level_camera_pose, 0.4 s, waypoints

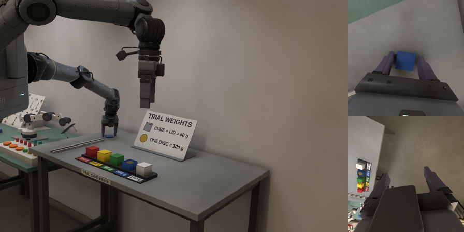R -71 176 1043, 0 100 0, -7 0 -100, 94. L -379 575 2122, -11 94 32, 94 0 34, 64. Base. Camera 595, 1 20 98, 100 -5 0
R482544511500600500493500400094 L405644781489594532594500534064 B500500500

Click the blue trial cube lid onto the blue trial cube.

L405644781489594532594500534025
